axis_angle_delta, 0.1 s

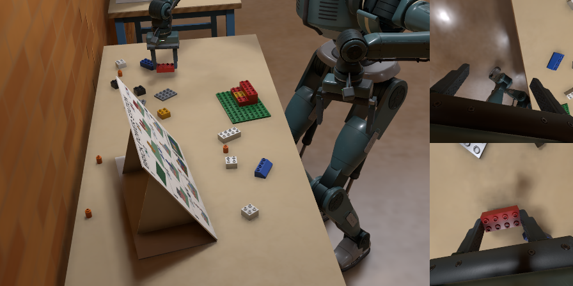R 412 -440 46, 1 -1 -100, 83 -56 1, 62. L 370 379 199, 0 1 -100, 51 -86 -1, 110. Base. Camera 1271 1176 977, -45 -69 -58, -82 57 -4

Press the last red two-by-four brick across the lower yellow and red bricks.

right position: -0.4 1.6 2.3; rotation: 0.00 0.00 -1.00 3.8; gripper: 5.4
left position: 0.0 0.0 0.0
base: 0.0 0.0 0.0
